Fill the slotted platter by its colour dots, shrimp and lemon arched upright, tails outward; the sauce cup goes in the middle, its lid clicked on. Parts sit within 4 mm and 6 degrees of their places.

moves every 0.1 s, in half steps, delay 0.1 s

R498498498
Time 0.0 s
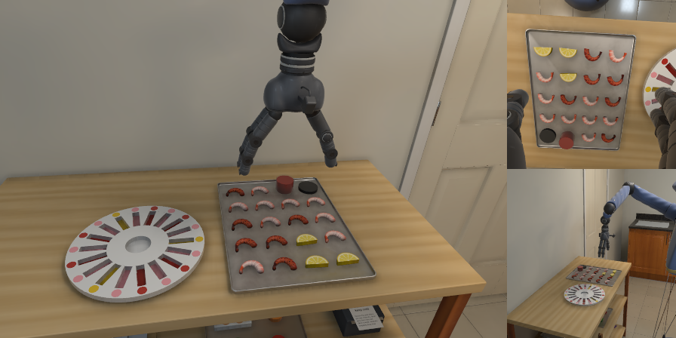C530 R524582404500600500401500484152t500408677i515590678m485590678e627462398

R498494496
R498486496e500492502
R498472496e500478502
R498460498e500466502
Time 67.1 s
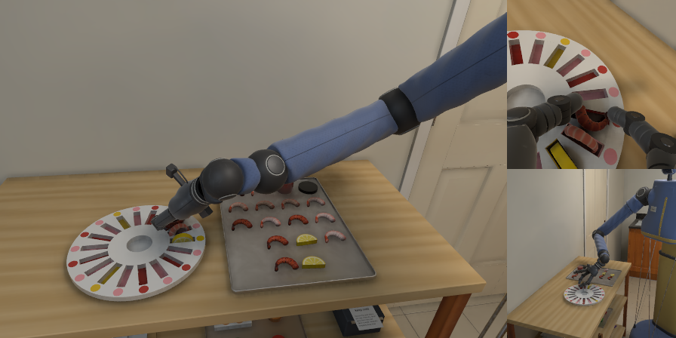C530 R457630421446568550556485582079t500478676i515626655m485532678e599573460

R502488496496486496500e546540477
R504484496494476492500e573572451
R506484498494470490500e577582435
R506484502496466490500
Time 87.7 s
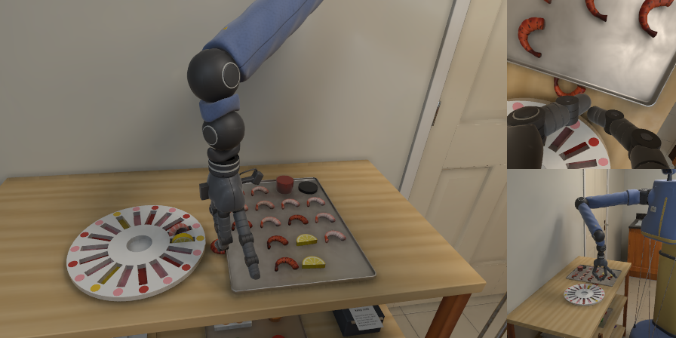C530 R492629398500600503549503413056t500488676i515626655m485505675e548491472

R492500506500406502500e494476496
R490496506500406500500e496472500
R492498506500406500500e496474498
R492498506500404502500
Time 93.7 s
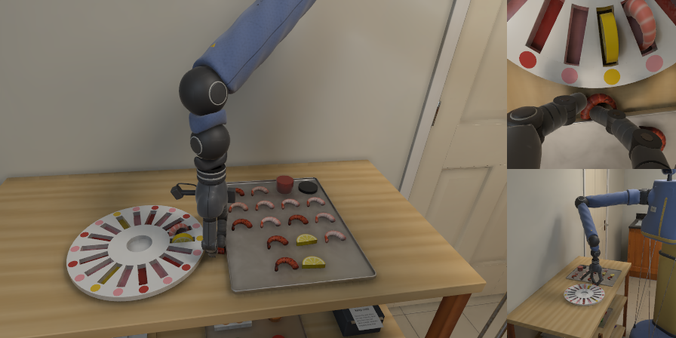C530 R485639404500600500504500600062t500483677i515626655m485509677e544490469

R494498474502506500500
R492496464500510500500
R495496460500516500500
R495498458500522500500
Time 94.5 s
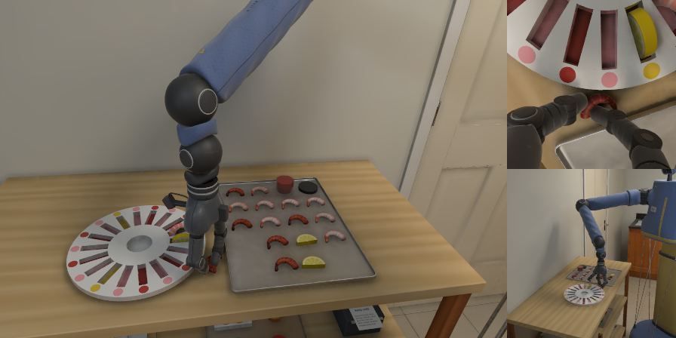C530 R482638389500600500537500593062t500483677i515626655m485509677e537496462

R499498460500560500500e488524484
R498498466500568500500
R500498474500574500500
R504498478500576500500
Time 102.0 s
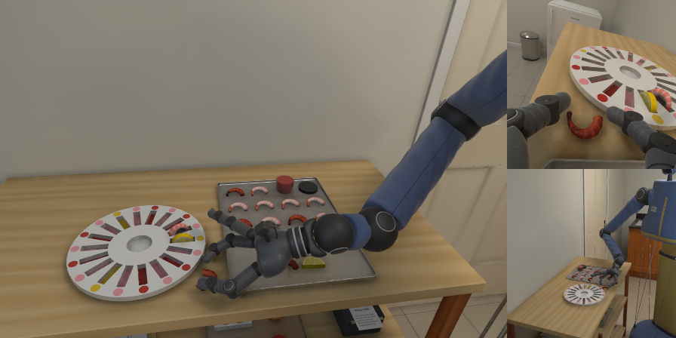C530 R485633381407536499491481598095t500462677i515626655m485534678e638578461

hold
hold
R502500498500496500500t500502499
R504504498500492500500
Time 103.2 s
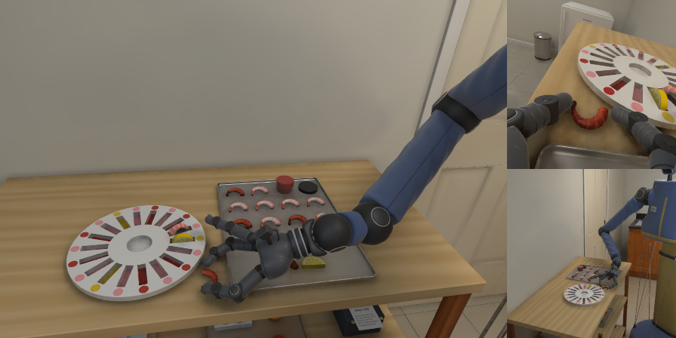C530 R486638380407536490482482597094t500464676i515626655m485536678e639575464

R502504498
R502504498
R500504498
R500504496
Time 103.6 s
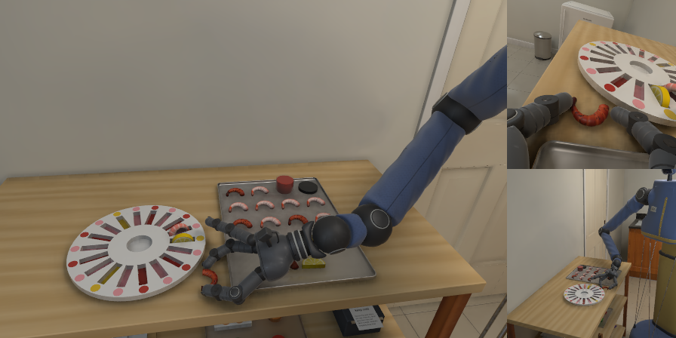C530 R486639381407536490482482597094t500464676i515626655m485536678e639575464

R502506496
R502506498
R502498498t500501499
hold
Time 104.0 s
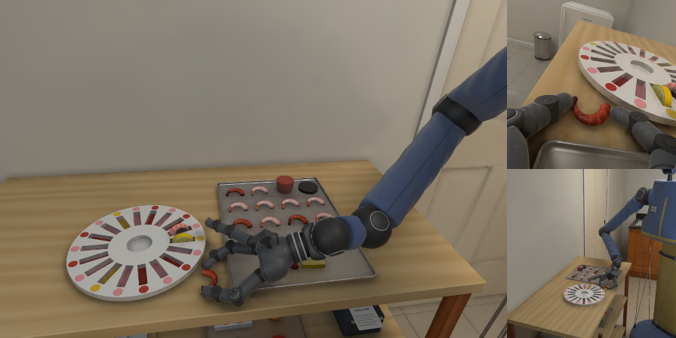C530 R486639380407535490482481597094t500465675i515626655m485537678e639576464

Rm500500501
hold
Rt500499501
hold
R500498498t500503502m500498500
Rt500504501m500493499
Rt500505501
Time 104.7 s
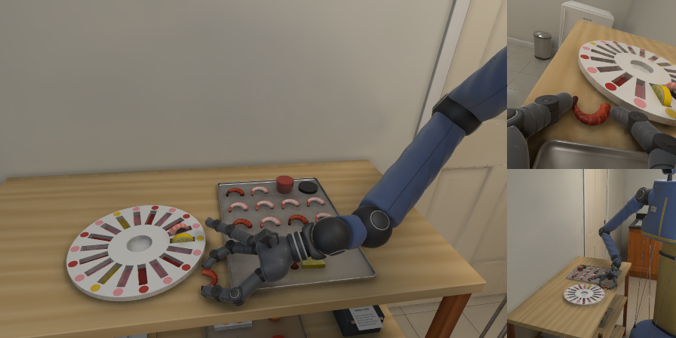C530 R486639380407536490482481597093t500466676i515626655m485536679e639575464

Rt500507500m500493499
Rt500507499m500493499
hold
hold
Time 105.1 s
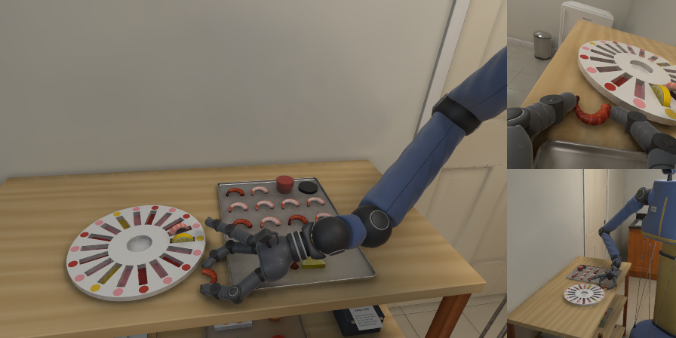C530 R486639381407536490482481597088t500470677i515626655m485535679e639575464

hold
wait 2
R500494496
R500486498
R490468502500508494500
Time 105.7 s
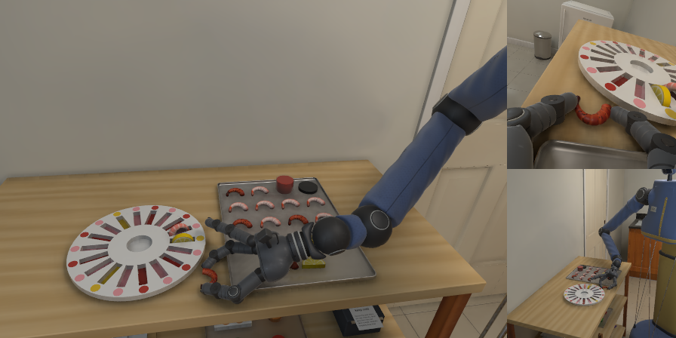C530 R486639380407536490482481597088t500471677i515626655m485535679e639575464

R478450506500518486500
R458444509498530476500e476536466
R444446517498540468500e461564436
R438452519496548464500e427566425
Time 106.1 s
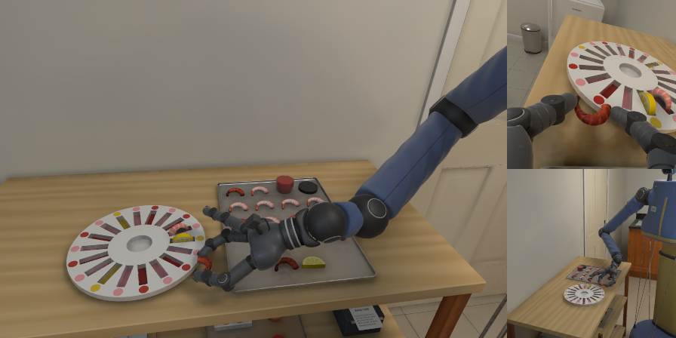C530 R481631383411545501493483598088t500471677i515626655m485535679e636578461

R436464521490550464500e395554427
R430474521488552462500e377540432
R432480523486552462500e379538422
R436480523484548468500e403550397
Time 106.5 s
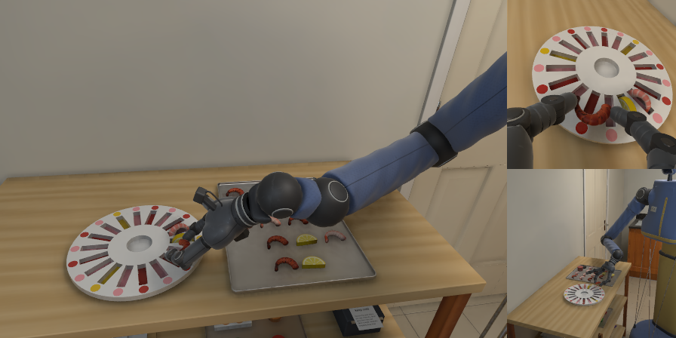C530 R468625388431567525524488596088t500470677i515626655m485535679e616591446

R442484523482544472500e418556377
R446490519480544472500e411540383
R442490521480544474500e397516401
R436492525476546476500e389502405
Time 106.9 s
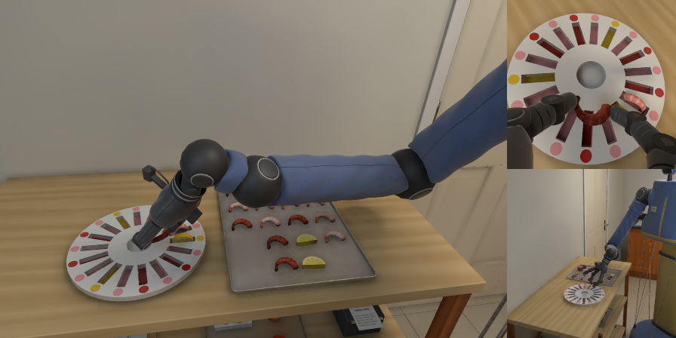C530 R454622395461586534555492583088t500470677i515626655m485535679e591601417

R430492531470552476500e381490404
R428492531468554478500
R420494535462560482500
R414500539454566485500
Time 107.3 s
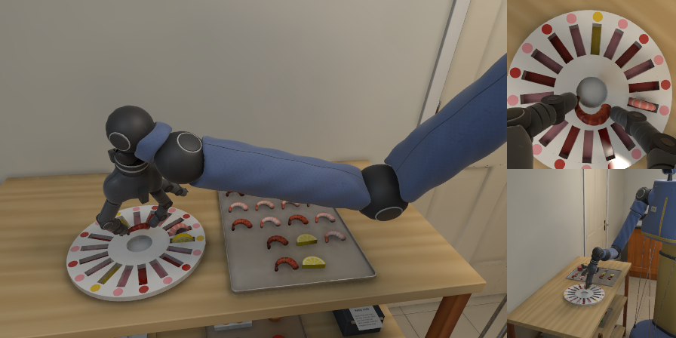C530 R439621402488597521582497557088t500470677i515626655m485535679e565596398

R413512541452566489500
R417524541452564495500
R434530533462554500500
R458524519476536502500
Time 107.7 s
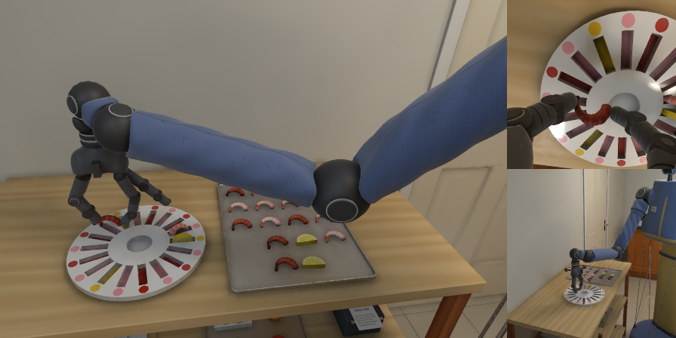C530 R422625410498599487599504513088t500470677i515626655m485535679e541583382

R480514510490520502500
R494506502
hold
hold
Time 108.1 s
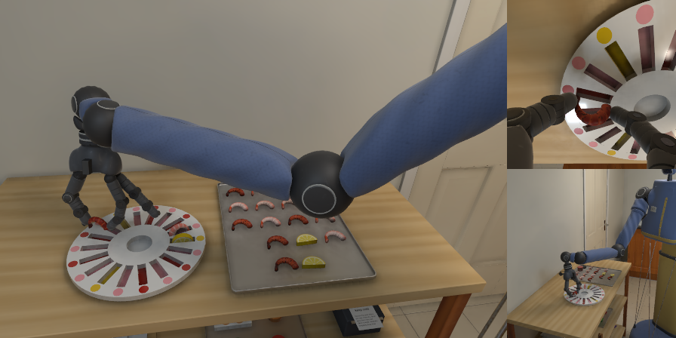C530 R417628412496598479600505500088t500470677i515626655m485535679e538581379

hold
hold
R502504496500500502500
R502510494
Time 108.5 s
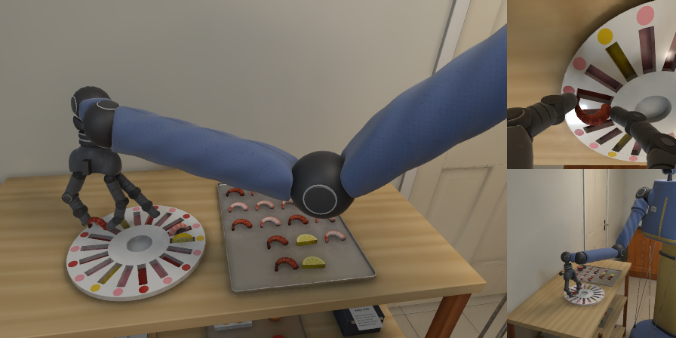C530 R417629412495598479600505500088t500470677i515626655m485535679e538581379

R502518492500500502500
R502520492
R504514492
R502504494
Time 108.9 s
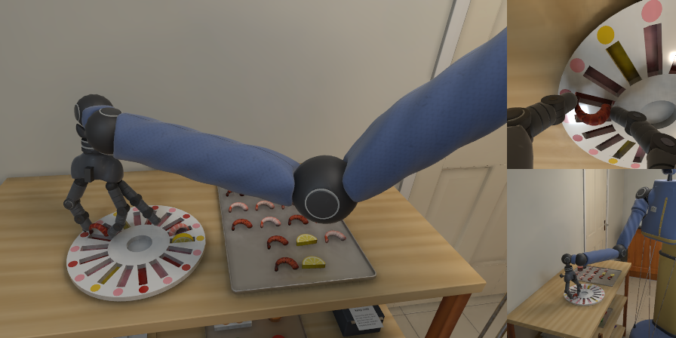C530 R417633411494598479600506500088t500470677i515626655m485535679e539582377

R502500496502500502500
hold
hold
R500496498500500500500
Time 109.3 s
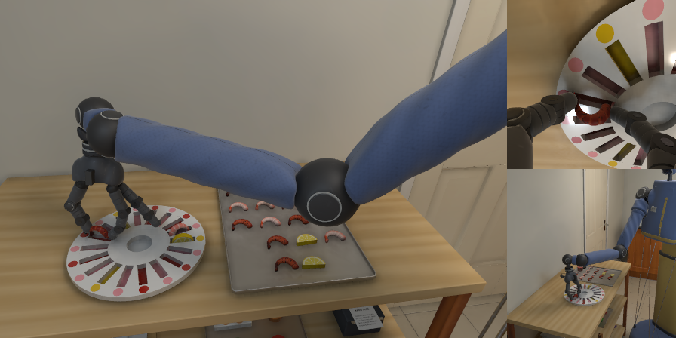C530 R417634411493598480600507500088t500470677i515626655m485535679e540583377

Rt500494500m500503499
hold
hold
Rt500494500
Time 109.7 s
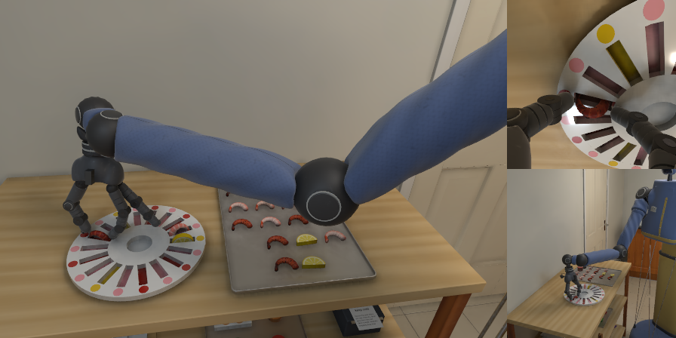C530 R417634411493598479600507500094t500466677i515626655m485537678e539582377

Rt500497500m500499500
Rt500499499m500499500
Rt500502499
hold
hold
Rt500501499
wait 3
Re498500494
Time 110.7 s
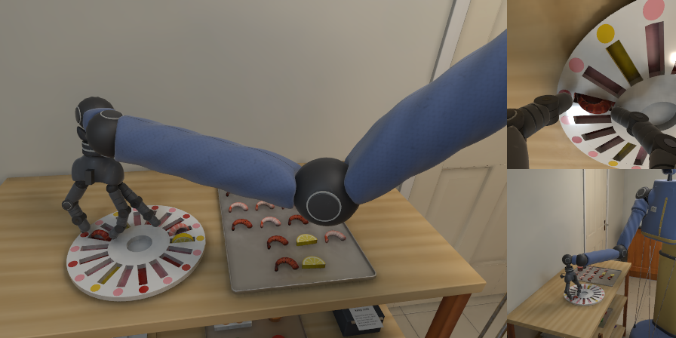C530 R417634411493598479600507500094t500465675i515626655m485537678e539582377

hold
Re500502490
hold
Re498500492
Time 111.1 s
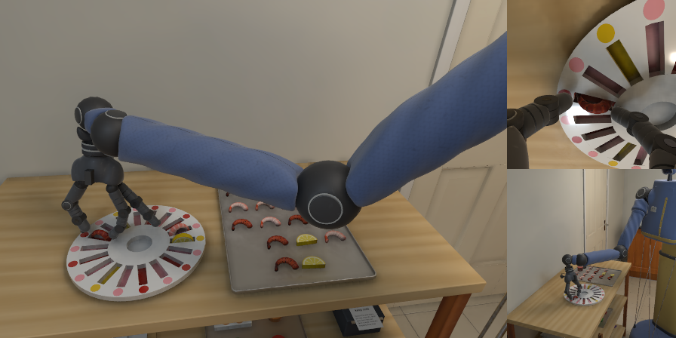C530 R417634411494598480600506500094t500465675i515626655m485537678e540584375

hold
Re496500494
hold
R504490498500498500500
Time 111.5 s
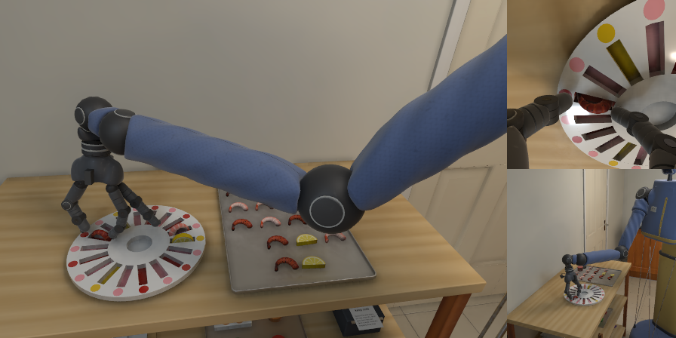C530 R417634411494598480600506500094t500465675i515626655m485537678e541585374

R506476496502496500500
R520464492510488502500
R542458487520472502500e538530508
R570462483532454504500e570552517
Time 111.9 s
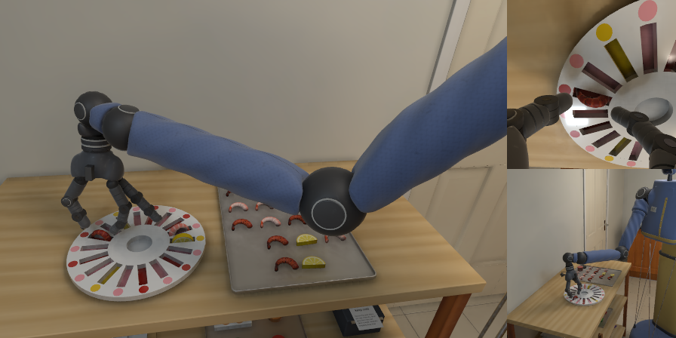C530 R420629410494599484599507507094t500465675i515626655m485537678e546589374

R596474477544438509500e610574531
R612484473550430515500e641584542
R614488471548428521500
R612490473542430527500
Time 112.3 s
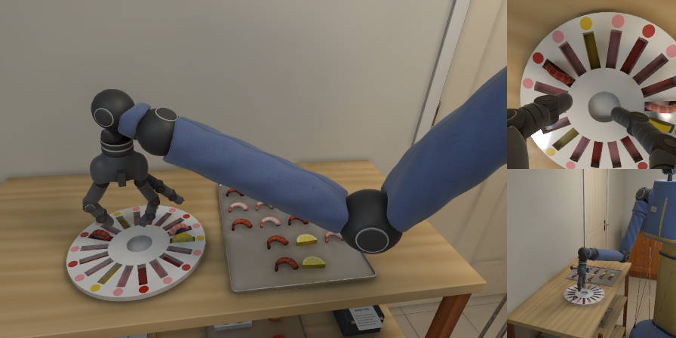C530 R438624407489599510588505547094t500465675i515626655m485537678e567602380

R608494475536432530500
R600494477530436532500
R578494483520448528500
R562494487512460526500e620512516
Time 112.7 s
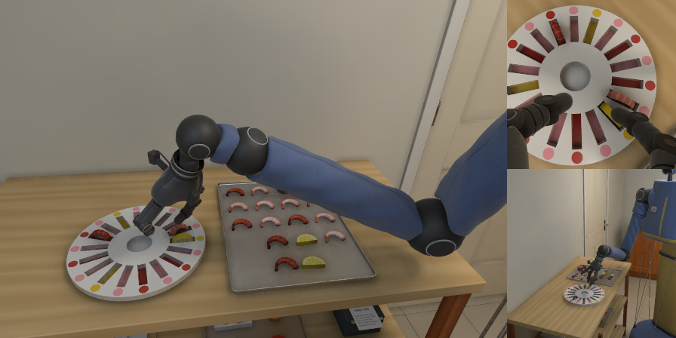C530 R462622401455586524549501587094t500465675i515626655m485537678e614614396

R552494487508466524500e604500533
R552496489508466522500
R560498491508460526500e629476568
R572498491506450532500e653464570
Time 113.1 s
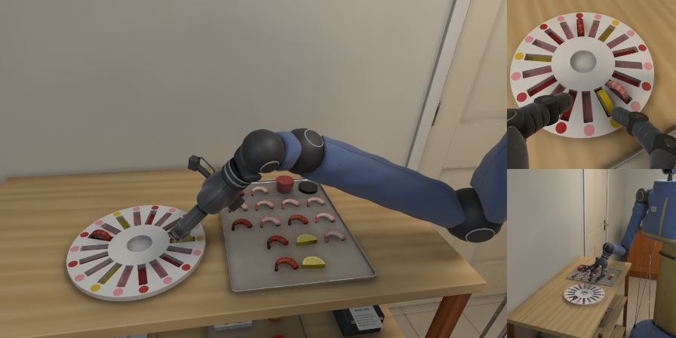C530 R472620399438576517528501596094t500465675i515626655m485537678e631612407

R580496491504442534500e657448578
R572498499502438530500e625430600
R560504509500434524500
R552508517500432518500
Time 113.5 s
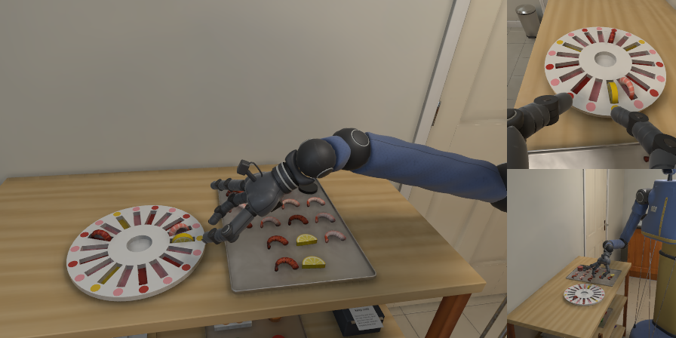C530 R487620397421560491488499599094t500465675i515626655m485537678e662602424

R548510523500426516500
R546512527498424512500
R544510529498426510500
R540508525496432510500
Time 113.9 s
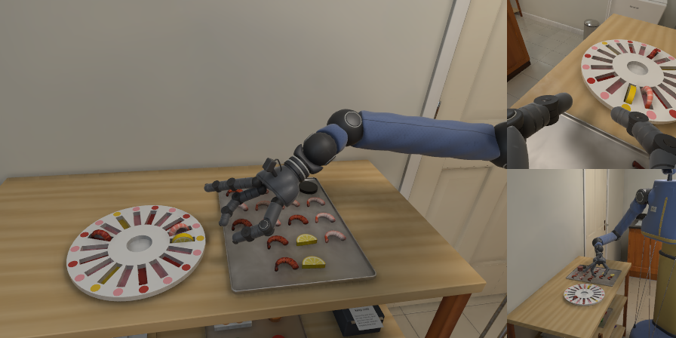C530 R499623401432551447436494576094t500465675i515626655m485537678e664582452

R536506522496438508500
R534506520496440508500
R530506518496442506500
R526506516496446504500
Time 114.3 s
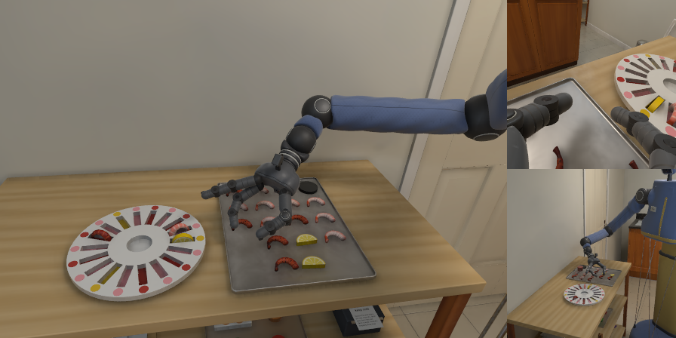C530 R506624405456546423411491546094t500465675i515626655m485537678e653575462

R526504516496448504500
R524504514496452504500
R518502510496462502500e404456533
R512500506498470502500e418442539
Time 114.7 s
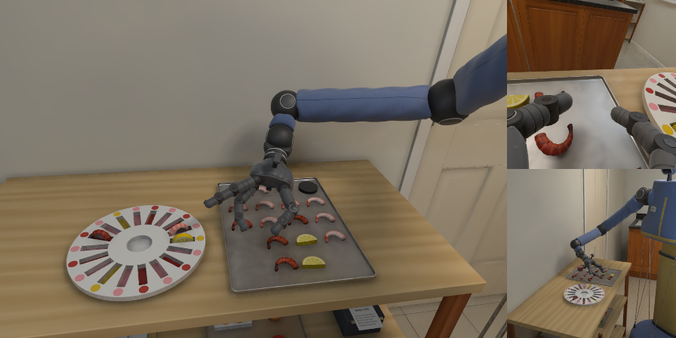C530 R513626408485542410401488511094t500465675i515626655m485537678e632569470

R512500506498474502500e423432541
R512502504498476502500e422430537
R512502504498476500500e418432531
R512502504498476500500e414432525
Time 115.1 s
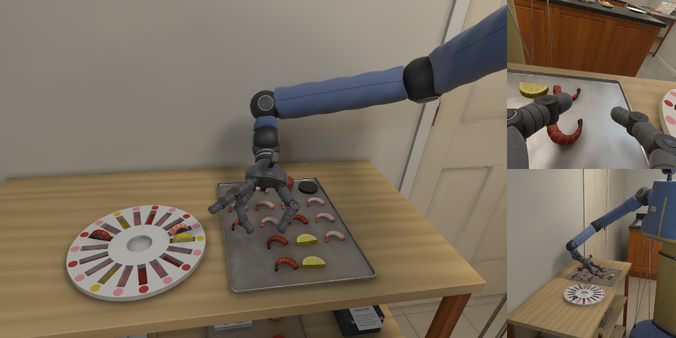C530 R517627409504539408402486490094t500465675i515626655m485537678e613552480

R512502504498476502500e412432519
R514506504498476502500e406432511
R514512504498474502500e396434501
R514516504500474502500e386434495
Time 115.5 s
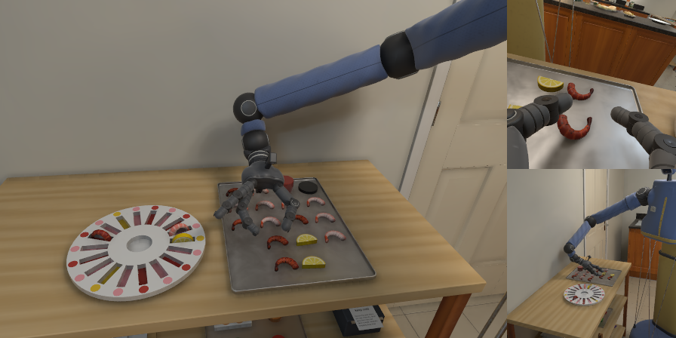C530 R519629411518536409404485475094t500465675i515626655m485537678e600541483

R512516502500478500500e400448485
R508514500e432470487
R506512498
R504504496502498500500
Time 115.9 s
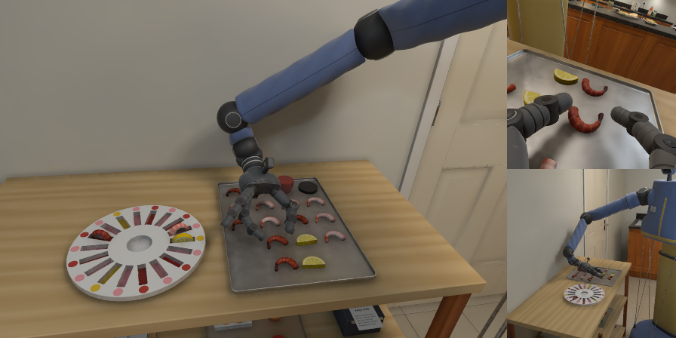C530 R522633413530535412409484462094t500465675i515626655m485537678e582530482

R502500496
hold
hold
hold
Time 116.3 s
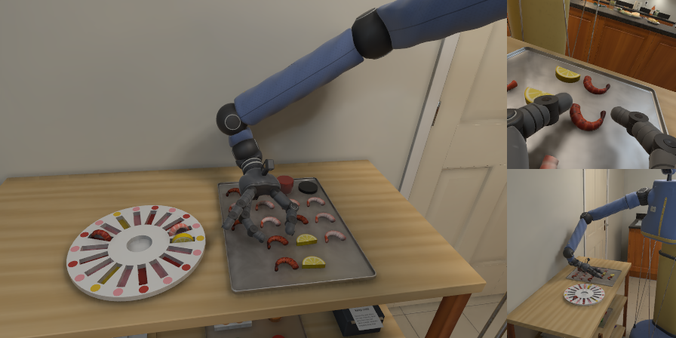C530 R522633412531536412409484461094t500465675i515626655m485537678e581530481

hold
R504498494
R506502494e484492498
R506506494e478488498
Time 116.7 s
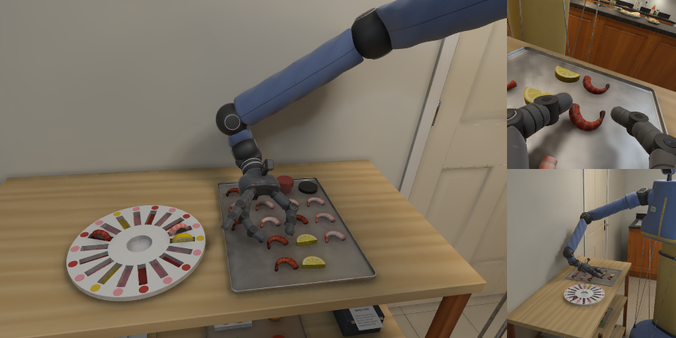C530 R522634412531536412409484461094t500465675i515626655m485537678e581530481

R502506496
R502508496
R502510496e478496494
R502510496
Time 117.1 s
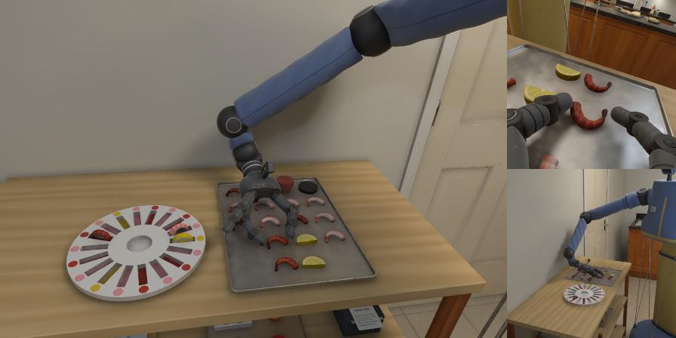C530 R522636412531536412409484461094t500465675i515626655m485537678e580529481

R500506498
R502504498e480496494
R502500496e478490496
hold
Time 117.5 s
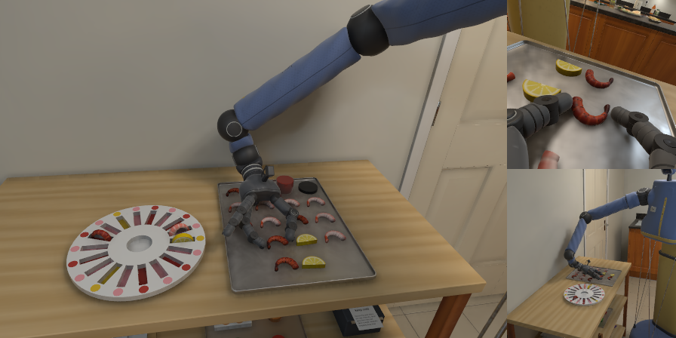C530 R522638412531536412409484461094t500465675i515626655m485537678e577527481

hold
R502498496500500500500
hold
hold
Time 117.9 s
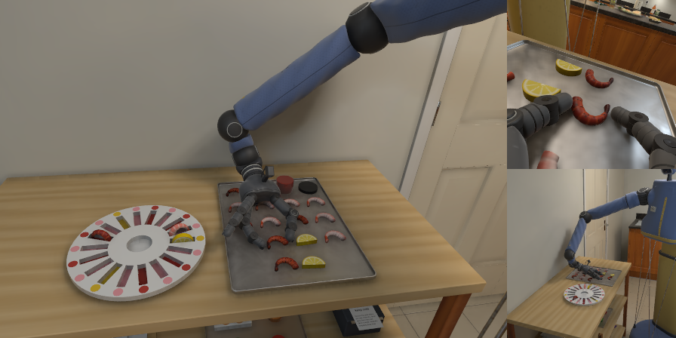C530 R522638412531536412409484461094t500465675i515626655m485537678e577527480

R502498498
Rm500500501e484492496
hold
hold
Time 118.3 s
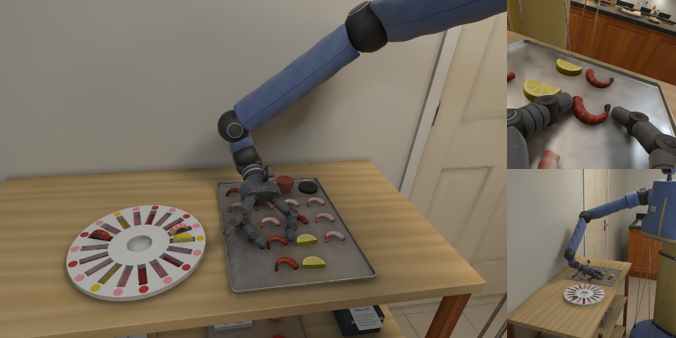C530 R522638412531536412409484461095t500465675i515626655m485537678e577527481

R502500496m500499500
hold
Rt500504501m500501499
Rm500499499
Rt500504501m500499500
Rt500505500m500499500
